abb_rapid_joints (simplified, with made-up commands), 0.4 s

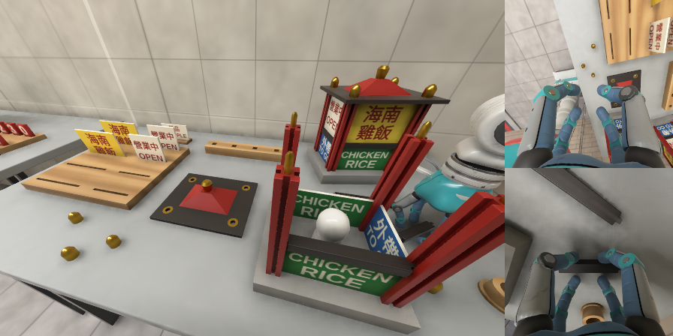R joints 78 51 -104 96 -97 54 -16, 444 -242 20, 0 0 -100, -18 -98 0, 41, tips 0 -27 123, 27 0 123, 0 27 123, -27 0 123. L joints 84 116 -69 138 -66 87 76, 264 400 318, -1 -1 -100, 83 56 -1, 36, tips 0 25 123, 25 0 123, 0 -25 123, -25 0 123. Torso joints 419. Base. Head 15 35. Camera 162 23 308, 79 21 -58, 26 -97 0
T_ROB_R: MoveAbsJ [77.9,50.5,-104.0,96.3,-96.6,54.5,-15.9], v10, fine, tool0;
T_ROB_R: g_MoveTo 41.2;
T_ROB_R: Set_thumb [0.0,-27.4,123.3];
T_ROB_R: Set_index [26.6,0.0,123.2];
T_ROB_R: Set_middle [0.0,27.2,123.0];
T_ROB_R: Set_ring [-27.3,0.0,123.3];
T_ROB_L: MoveAbsJ [84.3,116.0,-69.4,138.4,-65.8,86.6,75.8], v10, fine, tool0;
T_ROB_L: g_MoveTo 36.2;
T_ROB_L: Set_thumb [0.0,24.8,123.3];
T_ROB_L: Set_index [25.3,0.0,122.9];
T_ROB_L: Set_middle [0.0,-24.8,123.1];
T_ROB_L: Set_ring [-25.0,0.0,123.1];
Set_torso [419.0];
Set_base [0.0,0.0,0.0];
Set_head [15.0,35.0];

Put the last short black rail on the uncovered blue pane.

T_ROB_R: MoveAbsJ [77.2,50.1,-104.2,95.7,-97.6,53.7,-15.5], v20, fine, tool0;
T_ROB_R: g_MoveTo 39.6;
T_ROB_R: Set_thumb [0.0,-24.9,123.4];
T_ROB_R: Set_index [24.8,0.0,123.2];
T_ROB_R: Set_middle [0.0,25.3,122.9];
T_ROB_R: Set_ring [-24.8,0.0,123.3];
T_ROB_L: g_MoveTo 36.1;
T_ROB_L: Set_thumb [0.0,25.0,123.4];
T_ROB_L: Set_index [25.4,0.0,122.8];
T_ROB_L: Set_middle [0.0,-24.9,123.1];
T_ROB_L: Set_ring [-24.7,0.0,123.0];
Set_head [14.9,35.0];
